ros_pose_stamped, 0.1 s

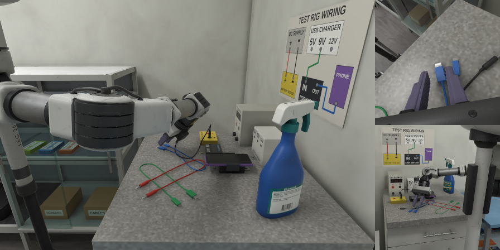R 602 285 40, -56 39 -73, 58 82 -1, 26. Base. Camera 737 -463 373, -6 94 -34, 100 6 0
pose: {position: {x: 0.6024, y: 0.2850, z: 0.0404}, orientation: {x: -0.283, y: -0.887, z: -0.108, w: 0.349}}
gripper: {position: 0.0260}
base: {forward: 0.0000, left: 0.0000, turn_left: 0.000}

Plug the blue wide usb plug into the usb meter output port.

pose: {position: {x: 0.5953, y: 0.2919, z: 0.0204}, orientation: {x: -0.265, y: -0.893, z: -0.101, w: 0.351}}
base: {forward: -0.0001, left: -0.0001, turn_left: 0.000}
